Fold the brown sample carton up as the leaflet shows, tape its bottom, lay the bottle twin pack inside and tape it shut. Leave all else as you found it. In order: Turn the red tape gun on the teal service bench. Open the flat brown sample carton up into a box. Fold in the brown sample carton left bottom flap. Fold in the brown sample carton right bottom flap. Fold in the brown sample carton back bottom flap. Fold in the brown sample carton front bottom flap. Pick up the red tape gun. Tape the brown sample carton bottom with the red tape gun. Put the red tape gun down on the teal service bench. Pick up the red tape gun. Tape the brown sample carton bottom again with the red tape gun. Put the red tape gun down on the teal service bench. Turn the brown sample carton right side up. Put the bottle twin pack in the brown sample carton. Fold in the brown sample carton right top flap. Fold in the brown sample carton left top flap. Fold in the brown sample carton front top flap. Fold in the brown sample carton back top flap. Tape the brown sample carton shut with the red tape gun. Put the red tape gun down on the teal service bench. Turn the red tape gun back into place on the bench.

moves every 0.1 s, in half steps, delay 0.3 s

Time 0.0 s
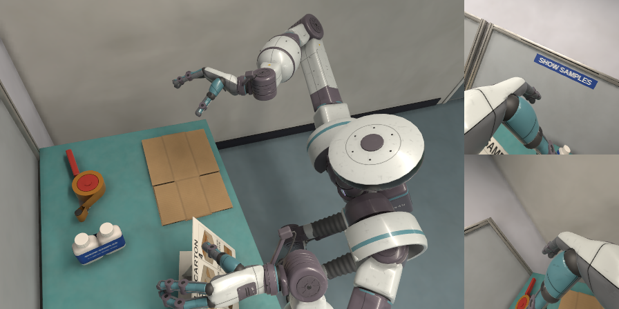C553 R486694458423543452444491582119t521486652i530630654m506630655e598688560 L497684315423544546560526575119t521513652i530370654m506370654e590756243

hold
R500498500 L500498500
R500490500e503492500 L500490500e491500508
R501480501e503480500 L503480500e485498514
R503472500e504470499 L503472500e487490515
R503466500e504460499 L501464501e490480515
R501458499e507452499 L500458500e490472515
R500448500e509446497 L500450500e485468517
R500444500500500500500e510446496 L500446500e483464517
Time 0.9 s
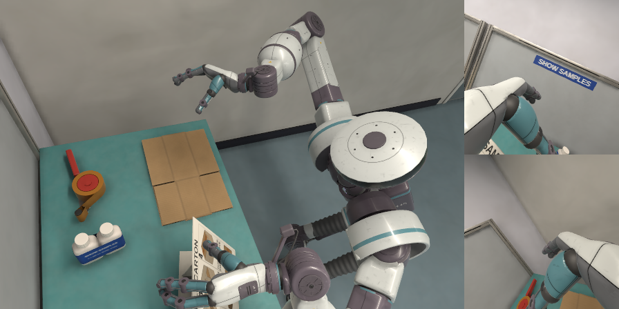C553 R487690458423543452444491582119t521486652i530630654m506630655e599684560 L497681315423544546560526575119t521513652i530370654m506370654e587755245

R500448500e509450497 L501448501e487464515
R501454501e507452499 L501452501e493464513
R501456501e507452499 L500456500e498464510
R500452500e506448497 L500452500e496462510
R500452500e506448497 L500452500499500501500e496462510
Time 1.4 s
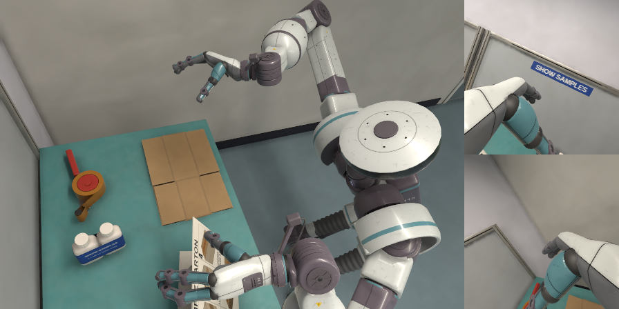C553 R487677458423542452444491582119t521486652i530630654m506630655e600671559 L497668315423544546560526575119t521513652i530370654m506370654e584747249

R500452500e507448496 L500452500e496462510
R500456500e506452497 L500456500e497464508
R501458499e506454497 L500458500e498464507
R501458499500500503500e506454497 L500458500e498464507
R501458501e507454499 L500458500e500464508
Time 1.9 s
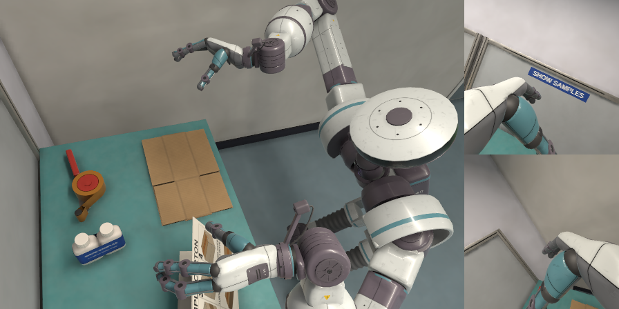C553 R487665458423542452444491582119t521486652i530630654m506630655e602658559 L498655315423544546560527575119t521513652i530370654m506370654e582736252

R501454501e507450499 L503452500501500501500e500460508
R501454501e506448497 L503454500e500460508
R501456499e506448497 L503456500e503462509
R500454500e507446496 L500454500e501460510
R500454500e509444497 L500454500e503458509
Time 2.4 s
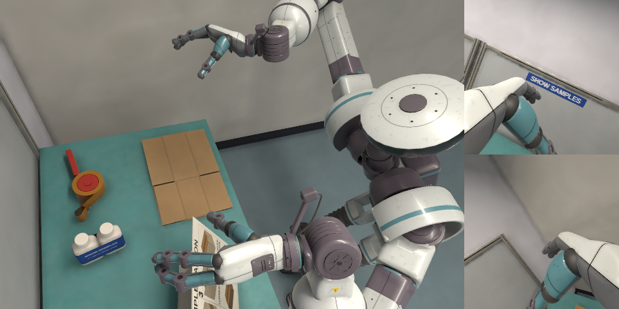C553 R487654458423542452444490582119t521486652i530630654m506630655e604646558 L498644315423543546560527575119t521513652i530370654m506370654e582727254

R503454500e510444496 L501454501e504458510
R503454500e510442496 L503454500e505460511
R503452500e510440496 L503452500e507458510
R501454501e511440495 L503456500e510460510
R501454501e511440495 L503454500e508460512
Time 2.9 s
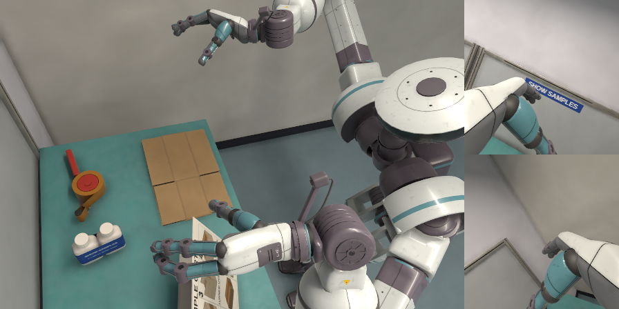C553 R487642458423542452444490582119t521486652i530630654m506630655e606632557 L498632315422543546560527575119t521513652i530370654m506370654e583716256

R501454501e511438495 L500454500e510460513
R500456500e513436493 L500456500e514460515
R500460500e514434492 L500460500e517464515
R501460499e513436490 L500460500e517466517
R500462500e513436490 L500464500e518468522
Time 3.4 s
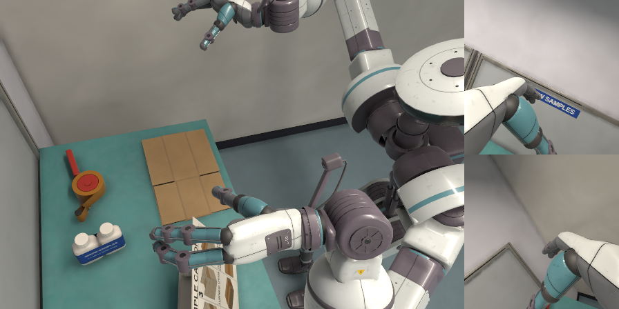C553 R488630458423541452444490582119t521486652i530630654m506630655e608616556 L499620315422543547560527575119t521513652i530370654m506370654e584705259

R497470500e513436488 L497472500e523474522
R494484500e509444486 L493484498e525482520
R493494498500500497500e502466490 L492496500e514494520
R493506498 L490508498500500497500e499506520
R494508500
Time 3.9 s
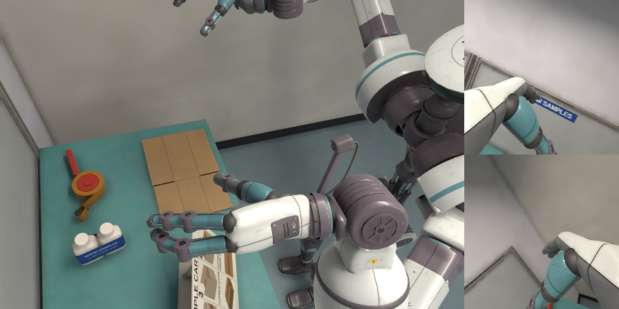C553 R488620458423541452444490582119t521486652i530630654m506630655e612600554 L499610315422543546560527575119t521514652i530370654m506370654e589697264

L497498500
hold
R506492500
R506494500500500500500
B500499502
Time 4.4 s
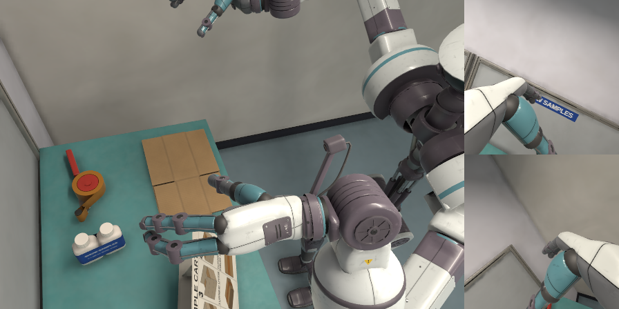C553 R486621458423543452444491582119t521486652i530630654m506630655e611595552 L496611314423544547561526575119t521514652i530370654m506370654e591697268

B500495506
B501490512
B501485517
B501481523
B502477528
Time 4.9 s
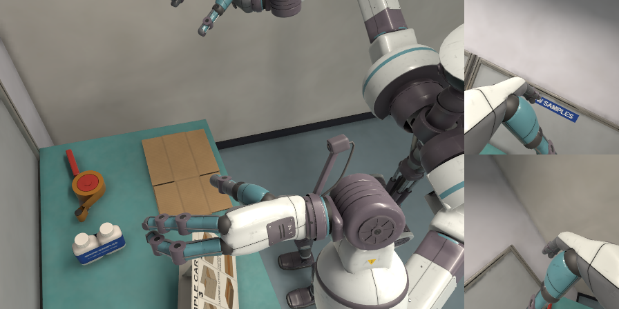C553 R486620457424543452443491582119t521486652i530630654m506630655e610595552 L497611314423544546560527576119t521514652i530370654m506370654e591697268

B502473532
B503470536
B503467540
B504465543
B504463545
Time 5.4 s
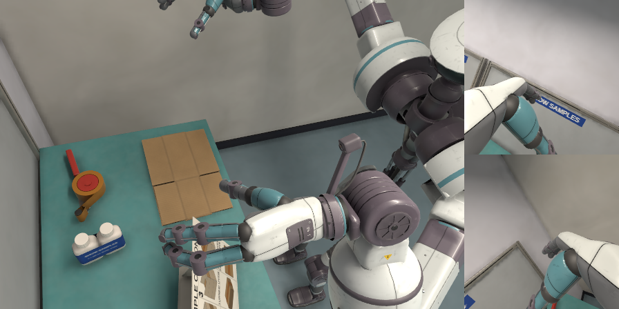C553 R480620452428543445436491577119t521486652i530630654m506630655e595595558 L503611310419544539553527580119t521514652i530370654m506370654e601697273

B504461547
B503460548
B503460548
B504461547
B504462546
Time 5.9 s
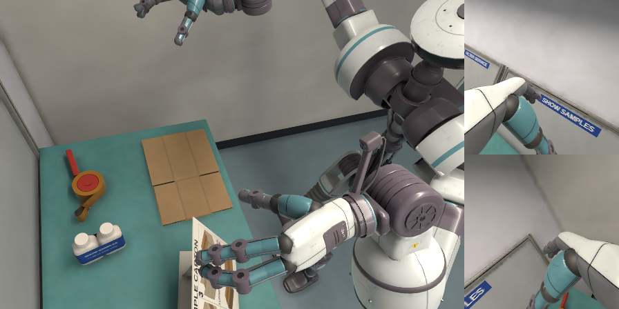C553 R468620441437543435425491566119t521486652i530630654m506630655e567595563 L514611305414544526540527588119t521514652i530370654m506370654e616697283

B504464544
B503466541
B503469538
B503471535
B502475531
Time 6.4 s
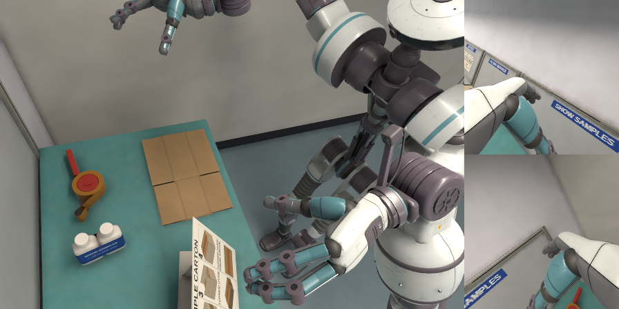C553 R459620428449543425415491552119t521486652i530630654m506630655e535595565 L526611301411544511525527593119t521514652i530370654m506370654e631697296

B501479525
B501484520
R503498497 B501488515
B501492509
hold
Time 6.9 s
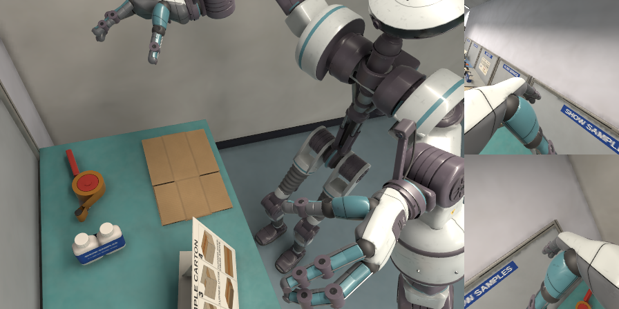C553 R453620418459543420410491542119t521486652i530630654m506630655e513595562 L535611300410544501514527595119t521514652i530370654m506370654e640697307

hold
hold
hold
hold
hold
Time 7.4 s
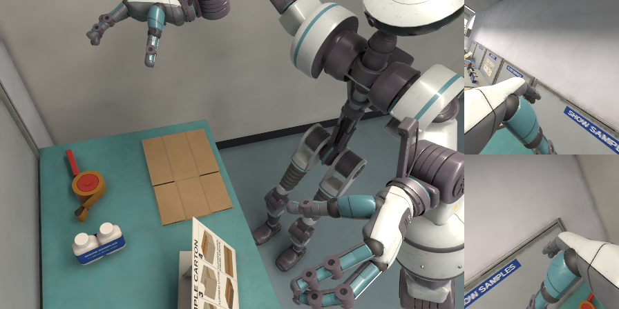C553 R452620415461543418408491539119t521486652i530630654m506630655e508595561 L537611300410544498511527596119t521514652i530370654m506370654e642697310

R493500507
R459498539504504499500t500503501i500497501m500496500
R425494574508508500500t500507501i500493501m500493500
R403492598510510499500t500510501i500490501m500490500
R400494604510510499500t500510500i500490500m500490500
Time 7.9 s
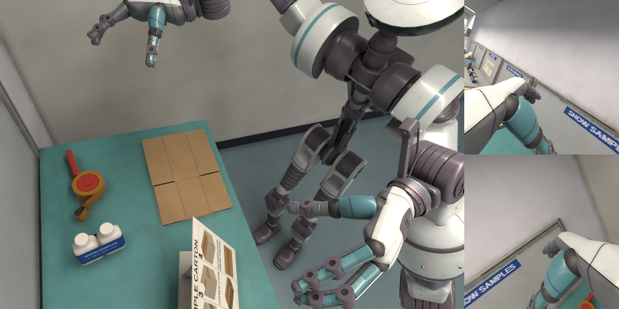C553 R452620415461543418408491539119t521486652i530630654m506630655e508595562 L538611299410544498511527596119t521514652i530370654m506370654e642697310

R400494601510510499500t500510500i500491500m500490500
R404498597511510500500t500510500i500491500m500490500
R407506594511510500500t500510500i500490500m500489500
R410520594511508497500t500511500i500490500m500489500e501560527
R413538594511506495500t500511500i500490500m500489500
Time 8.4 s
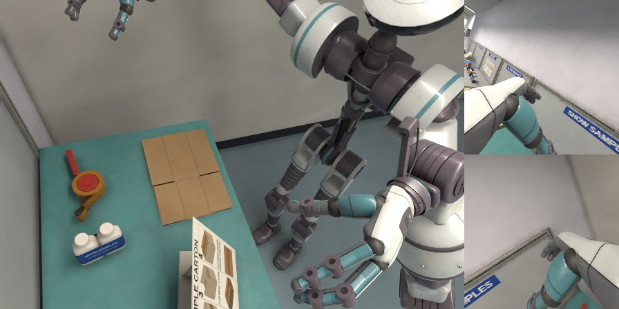C553 R429619438456550425411488545095t522500653i530615655m506616654e509611575 L538610300410544498511527596119t521514652i530370654m506370654e642697310

R417550595513504493500t500510500i500490500m500489500
R418562594513502490500t500509500i500496500m500495500
R418566591513500490500t500502500i500496500m500495500
R424574583513498490500t500502500i500496500
R429584573513494490500i500497500m500499500
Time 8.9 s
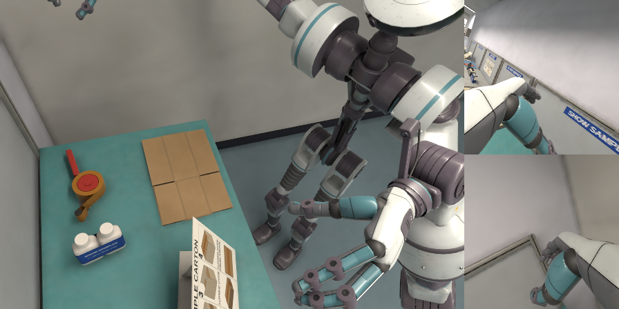C553 R406626463454559434413487548061t522517653i530599655m506598655e509630583 L538611299410544498511527596119t521514652i530370654m506370654e642697310

R435598559513492490500t500510499i500493499m500497499
R441610548512488489500t500502500i500499500m500499500
R447618537513486488500i500501500e497546494
R451620530512484489500e499506499
R463606516512484492500e501484501
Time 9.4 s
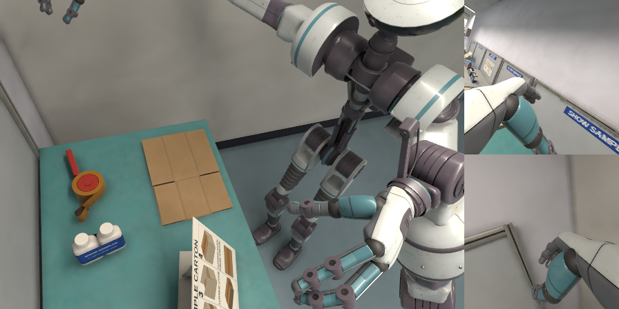C553 R387647484464570439410490542049t522523653i530592655m506594654e505657583 L538611299410544498511527596119t521514652i530370654m506370654e642697310

R472588505509486495500e495514491
R476580498509486495500
R478602480507480493500
R477616464507474493500
R481628451507472493500
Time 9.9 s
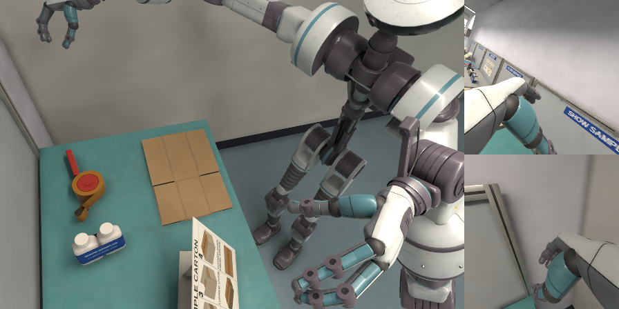C553 R377675490479579442404495528050t521523653i530593655m506593654e504663582 L538610300410543498511527596119t521514652i530370654m506370654e642697310

R486626444509470495500
R492616439509470497500
R496606432509470497500e478576424
R503594425507472499500
R508584418504472502500
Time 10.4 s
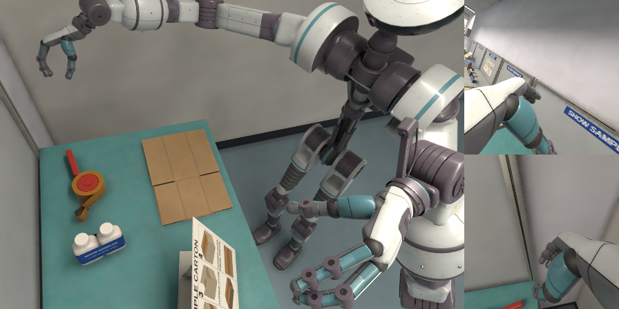C553 R373705482497584445400500505050t521523653i530593655m506593654e498684568 L537611300410544498511527596119t521514652i530370654m506370654e642697310

R511574415503472503500
R515570414503470503500
R516568413503472503500
R515566411503472503500
R516568410503472503500
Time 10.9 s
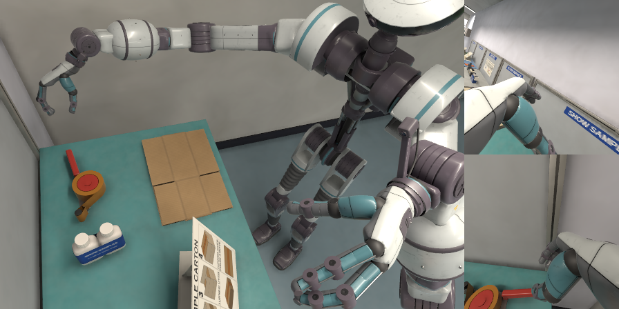C553 R374729462512586451402501479050t521523653i530593655m506593654e492700550 L538610299410544498511527596119t521514652i530370654m506370654e642697310

R515566414504472504500
R510544444503482503500
R503516477
hold
hold
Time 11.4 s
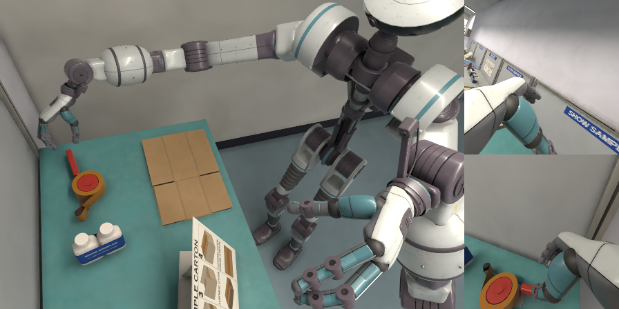C553 R379747440522588458411500454050t521523653i530593655m506593654e489709530 L538611299410544498511527596119t521514652i530370654m506370654e642697310

hold
hold
R501538501t500501500i500499500
R504574504t500506499i500496499m500498499
R507592507t500501500i500498500m500499500
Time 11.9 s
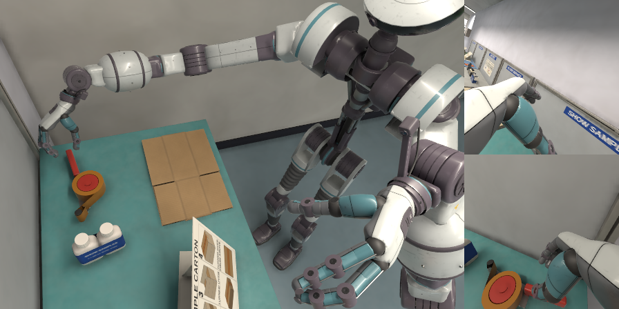C553 R379749438523588459413500451050t521523653i530593655m506593654e488709527 L538610300410544498511527596119t521514652i530370654m506370654e642697310

R506576503500502500500t500503500i500496500m500496500
R503562500t501509499i500494499m500497500
R506552494t500499500i500499500m500499500
R506546492t500499500i500500501m500499500
R504542493t499497501
